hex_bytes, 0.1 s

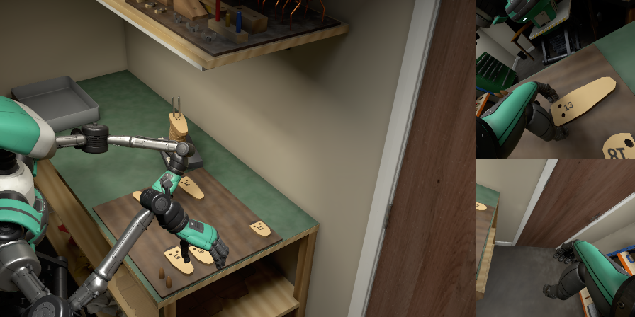R -57 970 995, 1 100 1, 100 -1 5, 61, tips 15 9 124, 21 85 126, 4 85 125, -12 86 122, -28 88 109. L -232 1216 1503, -5 100 2, 63 1 77, 63, tips 15 -7 125, 24 -85 126, 6 -84 126, -10 -40 66, -22 -39 60. Base. Camera 1248, 2 56 83, 100 -3 0

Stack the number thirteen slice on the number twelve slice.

8008008008008008005A78008008008008008008008008008008008008008008008018018128008008006A28007EE80080081280080081B800800800800800800800800800800
